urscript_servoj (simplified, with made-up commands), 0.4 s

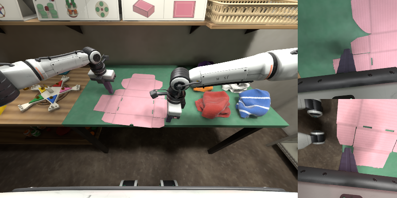R joints 101 28 -114 108 -86 69 -7, 410 -102 821, 0 0 -100, 99 -11 0, 0. L joints 87 32 -97 63 88 -74 25, 622 250 820, 14 -2 -99, -11 -99 0, 0. Torso joints 314. Base. Head 0 49. Camera 148 0 1280, 66 0 -75, 0 -100 0
right: servoj([1.7659, 0.4890, -1.9925, 1.8847, -1.4983, 1.2105, -0.1135])
right: rq_move(255)
left: servoj([1.5194, 0.5633, -1.6940, 1.1015, 1.5434, -1.2910, 0.4442])
left: rq_move(255)
set_torso([0.314])
set_base([0.000, 0.000, 0.0000])
set_head([-0.0006, 0.8483])

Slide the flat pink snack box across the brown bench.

right: servoj([1.7685, 0.4969, -2.0204, 1.8921, -1.5085, 1.1839, -0.1325])
left: servoj([1.5146, 0.5998, -1.7032, 1.2319, 1.5089, -1.2795, 0.5530])
set_base([0.000, 0.000, -0.0003])
